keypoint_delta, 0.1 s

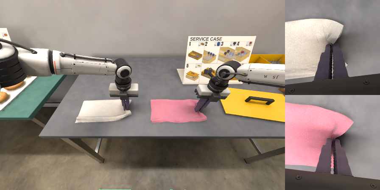R 311 488 334, -4 100 1, 100 4 -2, 6. L -92 488 345, -5 100 0, 100 5 4, 4. Base. Head 0 48. Camera 502, 0 74 67, 100 0 0

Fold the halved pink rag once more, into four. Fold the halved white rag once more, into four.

R498504500504500498495500498 L497503499505500501496500500 B500500500
